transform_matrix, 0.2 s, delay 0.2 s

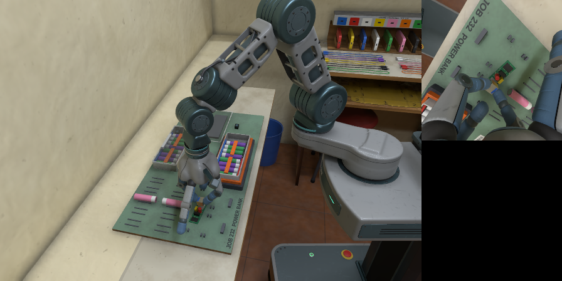R 519 71 45, 0 0 -100, 95 -32 0, 14, tips 0 -16 157, 126 0 136, 0 17 159, -20 0 125. Base. Camera 458 687 686, 4 -81 -59, -100 -2 -3
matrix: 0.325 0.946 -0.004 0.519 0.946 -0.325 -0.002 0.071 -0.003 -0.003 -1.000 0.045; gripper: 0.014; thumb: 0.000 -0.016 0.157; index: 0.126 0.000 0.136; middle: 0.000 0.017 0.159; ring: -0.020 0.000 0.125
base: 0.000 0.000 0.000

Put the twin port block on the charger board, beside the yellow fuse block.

matrix: 0.334 0.942 0.022 0.520 0.942 -0.334 -0.007 0.071 0.001 0.023 -1.000 0.039; gripper: 0.000; thumb: 0.000 -0.011 0.154; middle: 0.000 0.009 0.155
